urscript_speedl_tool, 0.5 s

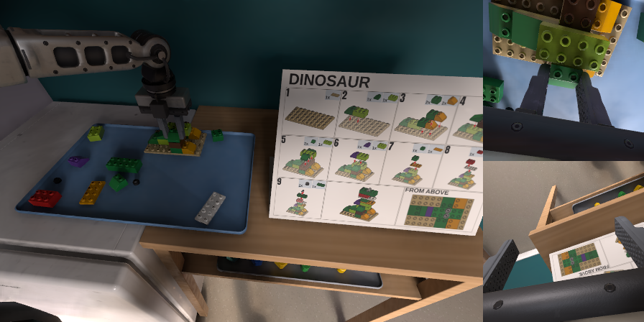R 351 201 62, 0 100 0, -97 0 26, 110. L -178 365 456, 0 100 0, 100 0 -9, 30. Base. Head 15 46. Camera 434, 0 72 70, 100 0 0

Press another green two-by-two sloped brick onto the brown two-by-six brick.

speedl(in_tool([0.000, 0.000, 0.000, 0.00, 0.00, 0.00]), a=5) # right
rq_move(0) # right
speedl(in_tool([0.000, 0.000, 0.003, 0.00, 0.01, 0.00]), a=5) # left
rq_move(255) # left
set_base([0.000, 0.000, 0.000])
set_head([0.00, 0.00])
